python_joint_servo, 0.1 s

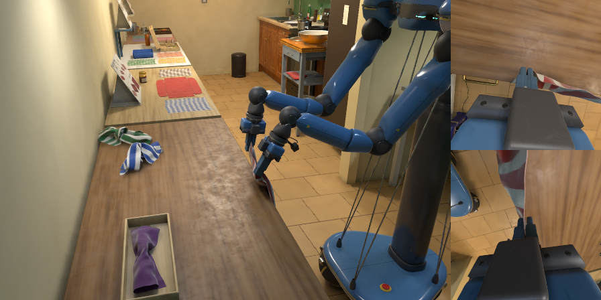R joints -8 31 80 -2 -102 -82, 636 -140 889, 15 0 -99, 99 -1 15, 6. L joints -14 25 88 -7 -85 13, 664 94 903, 48 0 -88, 0 -100 0, 2. Torso joints 658. Base. Camera 1010 1229 1540, -18 -89 -42, -98 20 -2
right.servo_j([-0.147, 0.541, 1.398, -0.027, -1.788, -1.426])
right.gripper.move(0.006)
left.servo_j([-0.249, 0.433, 1.540, -0.120, -1.484, 0.230])
left.gripper.move(0.002)
torso.move(0.658)
base.move(0.000, 0.000, 0.000)

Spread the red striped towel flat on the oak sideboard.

right.servo_j([-0.134, 0.645, 1.125, -0.013, -1.696, -1.433])
right.gripper.move(0.000)
left.servo_j([-0.233, 0.505, 1.337, -0.101, -1.397, 0.229])
left.gripper.move(0.000)
